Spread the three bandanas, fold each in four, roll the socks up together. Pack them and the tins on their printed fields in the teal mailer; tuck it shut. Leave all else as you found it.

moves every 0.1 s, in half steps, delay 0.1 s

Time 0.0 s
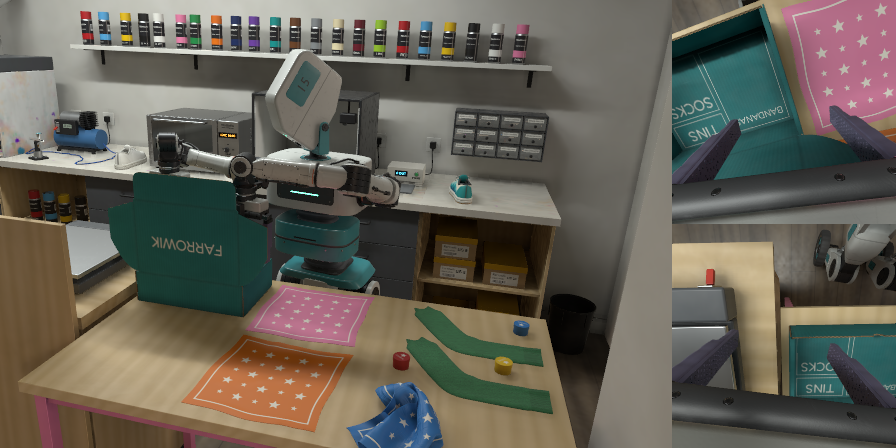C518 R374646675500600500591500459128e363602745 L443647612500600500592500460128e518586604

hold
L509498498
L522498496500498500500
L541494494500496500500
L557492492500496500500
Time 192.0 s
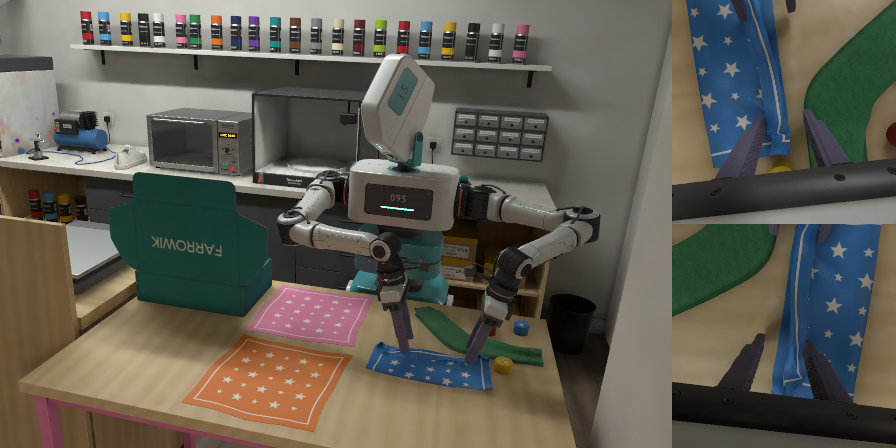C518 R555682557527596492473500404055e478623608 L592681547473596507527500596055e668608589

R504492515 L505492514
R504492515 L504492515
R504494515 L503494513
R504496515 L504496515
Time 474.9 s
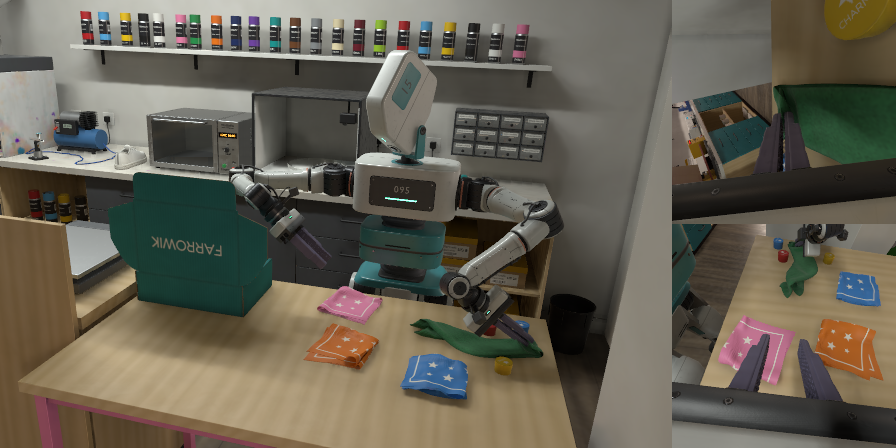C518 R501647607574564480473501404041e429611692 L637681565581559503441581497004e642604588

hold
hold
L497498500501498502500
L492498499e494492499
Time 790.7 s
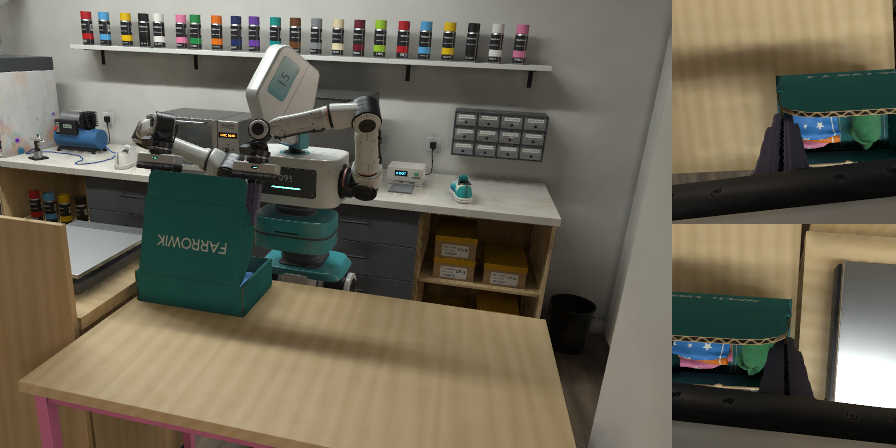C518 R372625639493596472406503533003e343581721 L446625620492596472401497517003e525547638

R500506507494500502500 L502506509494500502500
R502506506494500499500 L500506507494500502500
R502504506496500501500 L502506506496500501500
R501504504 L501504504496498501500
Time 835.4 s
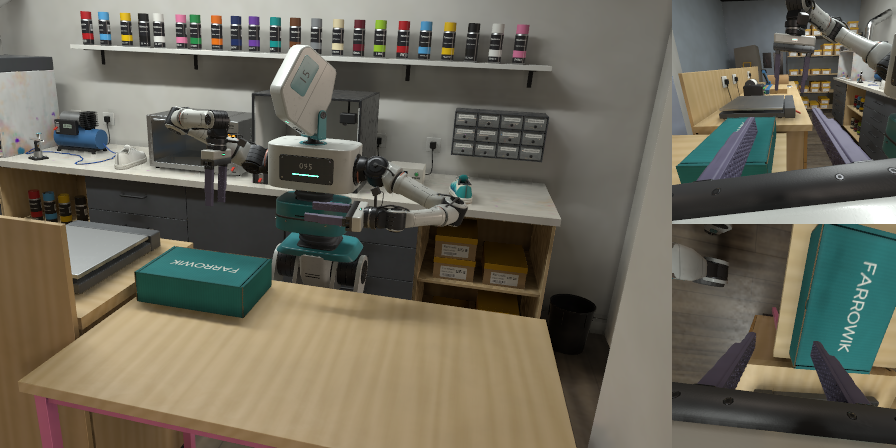C518 R409628677497599488476488404079e365571743 L486624654403500524524487596079e606631689

hold
hold
hold
hold
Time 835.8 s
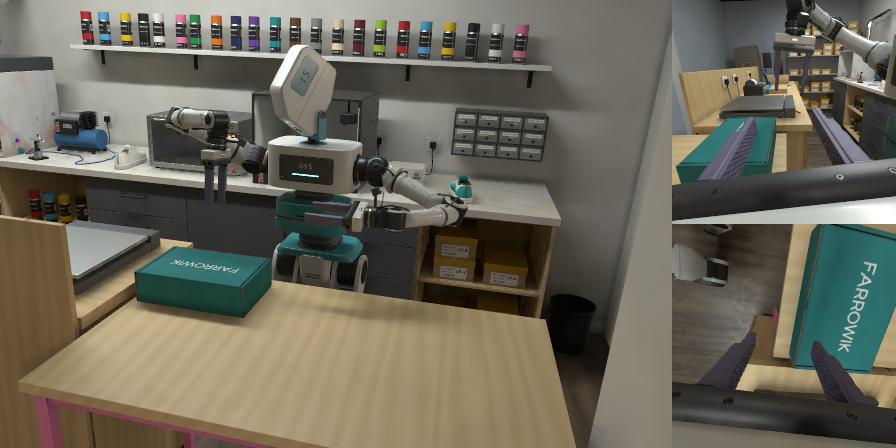C518 R409628677497599488476488404079e365571743 L486624654403500524524487596079e606631689

done
